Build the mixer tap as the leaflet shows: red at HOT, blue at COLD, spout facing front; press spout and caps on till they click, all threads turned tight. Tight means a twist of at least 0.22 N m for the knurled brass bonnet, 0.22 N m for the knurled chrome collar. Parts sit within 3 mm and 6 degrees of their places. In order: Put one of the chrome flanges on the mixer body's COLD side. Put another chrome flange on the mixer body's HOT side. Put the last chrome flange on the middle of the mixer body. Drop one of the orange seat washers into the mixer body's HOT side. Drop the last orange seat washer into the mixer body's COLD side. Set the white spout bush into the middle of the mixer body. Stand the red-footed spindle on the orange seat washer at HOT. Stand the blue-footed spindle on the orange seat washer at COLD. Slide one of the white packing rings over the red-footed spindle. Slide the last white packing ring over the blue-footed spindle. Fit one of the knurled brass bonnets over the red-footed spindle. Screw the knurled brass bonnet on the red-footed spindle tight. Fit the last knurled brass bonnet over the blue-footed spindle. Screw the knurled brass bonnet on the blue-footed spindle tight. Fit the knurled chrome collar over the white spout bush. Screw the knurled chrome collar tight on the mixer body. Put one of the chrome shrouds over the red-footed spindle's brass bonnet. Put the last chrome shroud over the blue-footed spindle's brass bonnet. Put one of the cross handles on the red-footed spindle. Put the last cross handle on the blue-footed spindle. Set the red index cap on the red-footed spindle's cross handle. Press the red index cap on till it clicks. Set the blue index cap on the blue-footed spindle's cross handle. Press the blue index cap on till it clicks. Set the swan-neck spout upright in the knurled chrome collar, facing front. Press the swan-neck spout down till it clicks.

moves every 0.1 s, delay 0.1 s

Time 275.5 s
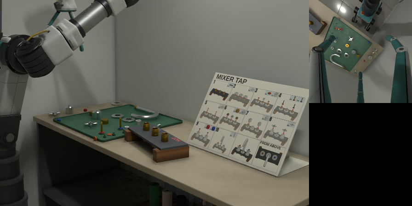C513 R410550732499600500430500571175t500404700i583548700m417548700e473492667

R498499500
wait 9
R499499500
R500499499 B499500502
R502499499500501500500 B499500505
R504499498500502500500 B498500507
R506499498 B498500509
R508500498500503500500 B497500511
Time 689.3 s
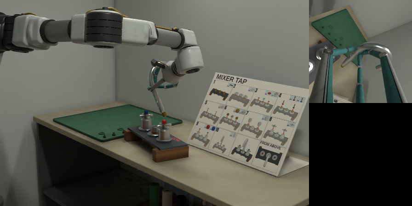C513 R500581690459543581565452559015t500475699i501505698m489503697e462519575

R501486471497509523500e489523486
R501486469497508523500e487524486
R501487467497508523500e488526487
R501490463497507522500
R501496462498506518500
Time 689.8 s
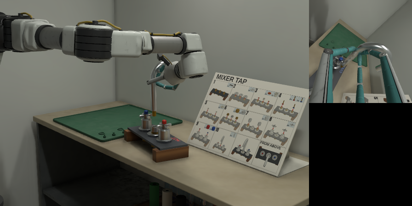C513 R502574677458532585586483549015t500475699i500505698m489503697e456528567

R502504462498504512500
R501508469499502507500
R500507481t500524492i499481495m504491497
hold
hold
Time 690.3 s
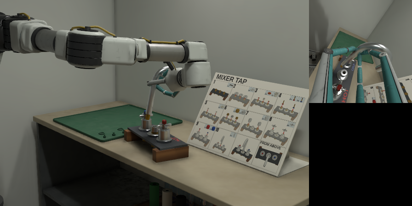C513 R503575663458526587590500544015t500475699i500505698m489503697e452531564

hold
hold
hold
R499498501
R499498502
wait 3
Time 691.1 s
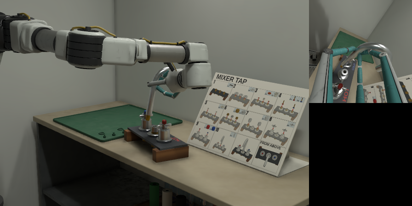C513 R503576663457526587590500544015t500475699i500505698m489503697e452531564

R499500502501498494500
R500501503502497489500
R500502504502495485500
R500502504502495486500e498534502
R499501503501497490500e498536502
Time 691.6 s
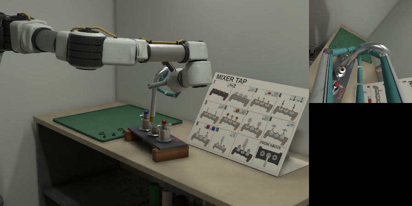C513 R503577663457530585587489547015t500475699i500505698m489503697e452531564

hold
R499499501500500498500
hold
R499498501
hold
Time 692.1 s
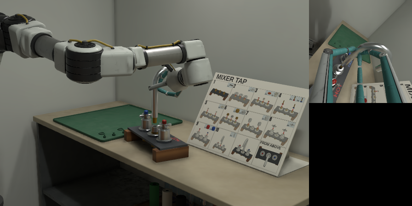C513 R503577664457532585586483549015t500475699i500505698m489503697e451540564

R499502500
R499509500e504514506
R499513501e502520506
R499513501e501523506
R498509501i499482495m505491497
R498505500500500500500
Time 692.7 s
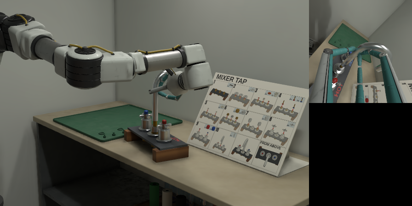C513 R503581664458532585586483549015t500475699i500505698m489503697e451545564

hold
hold
hold
R498505501
R498510501
